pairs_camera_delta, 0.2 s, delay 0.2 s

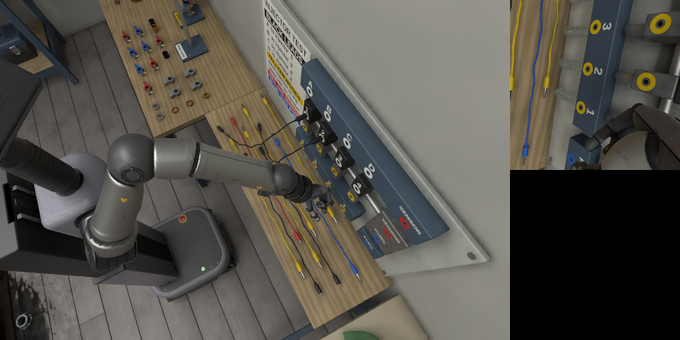R 172 114 770, 34 84 42, 66 -54 53, 9, tips 13 24 105, 13 54 105, 5 37 62, -8 34 55. Base. Camera 1819, -8 -38 -92

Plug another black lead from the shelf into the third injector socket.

position x=+6 y=+102 z=+49 rotation rx=+0.2 ry=+11.4 rz=+9.8 thumb thumb_x=+0 thumb_y=+0 thumb_z=+0 index index_x=+1 index_y=+0 index_z=+0 middle middle_x=+0 middle_y=+1 middle_z=+0 ring ring_x=+0 ring_y=+0 ring_z=+0 | base forward=+0 left=+0 turn_left=+0.0
